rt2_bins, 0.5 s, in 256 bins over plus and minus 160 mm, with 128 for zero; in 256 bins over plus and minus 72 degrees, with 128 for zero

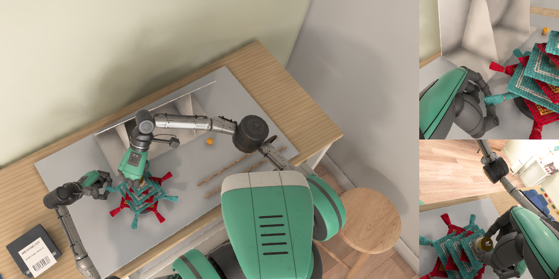R 464 169 981, 0 -1 -100, -58 82 0, 15, tips 16 23 125, 15 62 126, 6 43 74, -10 40 66, -21 39 59. L 545 250 842, -37 -43 -82, -77 64 1, 5, tips 18 -31 107, 20 -58 110, 6 -45 63, -10 -43 55, -22 -42 51. Base. Camera -45 374 2261, 35 -33 -88, -57 -82 8

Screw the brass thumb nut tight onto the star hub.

0 130 129 128 128 126 76 255 130 145 123 131 112 121 128 128 124 128 128 123 129 129 125 128 128 128 128 128 128 255 127 128 129 128 129 128 128 128 128 128 128 128 128 128 128 128 128 128
